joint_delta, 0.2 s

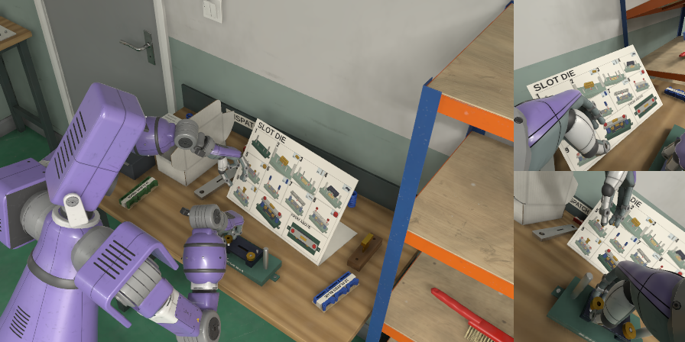R joints 43 12 -28 119 2 -95 31, 485 -79 80, 1 3 -100, 100 0 1, 20, tips 14 28 124, 24 62 125, 6 64 125, -10 43 56. L joints 100 30 -77 84 70 -49 38, 614 -6 184, -6 -33 -94, -92 39 -8, 29, tips 15 -25 125, 24 -69 125, 6 -69 125, -10 -40 66. Torso joints 442. Base. Camera -361 -878 1398, 58 47 -67, 63 -78 -1

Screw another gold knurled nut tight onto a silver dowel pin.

R496501499499497507501485t501509498i499495499m500497499r500499501 L500500500500500500500499t500500500i500500500m500500500r500500499 B500500500
